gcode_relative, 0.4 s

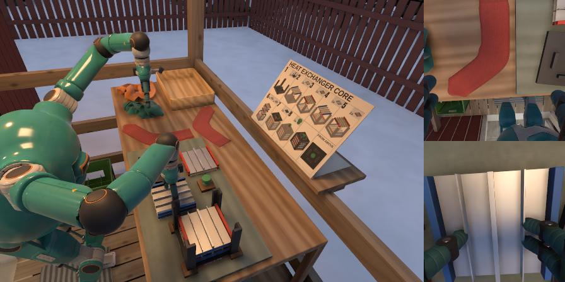R 482 -195 48, 1 0 -100, -11 99 0, 62, tips 0 -39 145, 12 40 147, -12 40 147. L 439 207 244, 0 0 -100, 0 -100 0, 126, tips 0 75 145, 12 -74 147, -12 -74 147. Camera 436 -808 770, 23 75 -61, 96 -26 4

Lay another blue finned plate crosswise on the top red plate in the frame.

T1 G91 G1 X0.0 Y0.0 Z51.8 A0.0 B0.0 C0.0 S46.5
T1 M100 (thumb) 0.0 6.1 -2.7
T1 M100 (index) 0.0 -6.7 -2.6
T1 M100 (middle) 0.0 -6.4 -2.6
